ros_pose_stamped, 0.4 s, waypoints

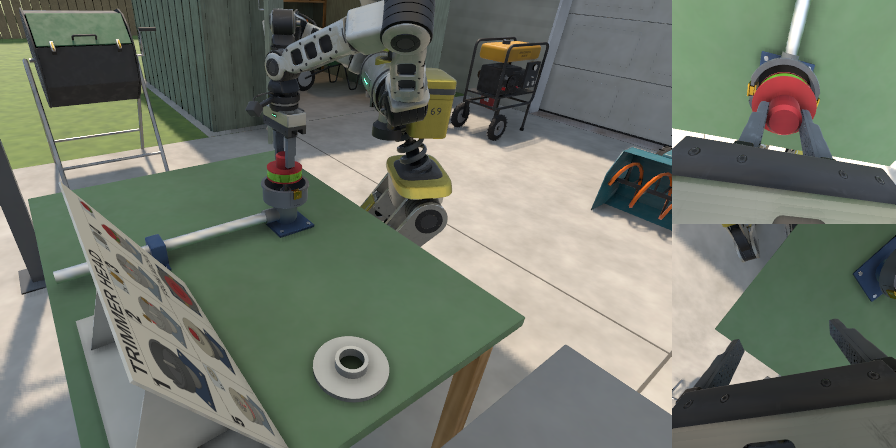R 341 14 229, 0 0 -100, 0 100 0, 110. L 331 274 174, 0 0 -100, 53 -84 0, 39. Base. Camera 295 1185 553, -9 -85 -52, -100 7 6
right_pose: {position: {x: 0.3413, y: 0.0138, z: 0.2290}, orientation: {x: 0.000, y: 1.000, z: 0.000, w: 0.000}}
right_gripper: {position: 0.1100}
left_pose: {position: {x: 0.3308, y: 0.2741, z: 0.1738}, orientation: {x: -0.960, y: -0.278, z: 0.002, w: 0.000}}
left_gripper: {position: 0.0387}
base: {forward: 0.0000, left: 0.0000, turn_left: 0.000}

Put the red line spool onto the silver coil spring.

right_pose: {position: {x: 0.3411, y: 0.0137, z: 0.2289}, orientation: {x: 0.000, y: 1.000, z: 0.000, w: 0.000}}
left_pose: {position: {x: 0.3308, y: 0.2741, z: 0.1418}, orientation: {x: -0.960, y: -0.282, z: -0.001, w: 0.001}}
left_gripper: {position: 0.0289}
